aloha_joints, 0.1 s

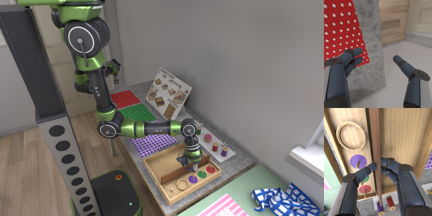R joints 34 -2 98 -23 -80 -125, 385 -449 78, -1 20 -98, -3 98 20, 0, tips 0 -10 144, 12 8 146, -12 7 146. L joints 41 -5 103 -43 -49 -130, 375 597 138, 8 37 -93, 21 90 38, 69, tips 0 44 146, 12 -43 146, -12 -43 146. Torso joints 747. Base. Camera -36 -910 837, 42 72 -56, 86 -50 0
[0.723, -0.093, 1.791, -0.750, -0.857, -2.272, 0.55, 0.000, 0.044, 0.146, 0.012, -0.043, 0.146, -0.012, -0.043, 0.146, 0.592, -0.042, 1.718, -0.406, -1.388, -2.181, 0.00, 0.000, -0.010, 0.144, 0.012, 0.008, 0.146, -0.012, 0.007, 0.146, 0.747, 0.000, 0.000, 0.000]

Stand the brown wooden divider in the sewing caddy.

[0.724, -0.094, 1.792, -0.749, -0.857, -2.274, 0.55, 0.000, 0.044, 0.145, 0.012, -0.043, 0.146, -0.012, -0.043, 0.146, 0.593, -0.042, 1.667, -0.410, -1.347, -2.162, 0.00, 0.000, 0.009, 0.135, 0.012, -0.007, 0.139, -0.012, -0.008, 0.138, 0.747, 0.000, 0.000, 0.000]
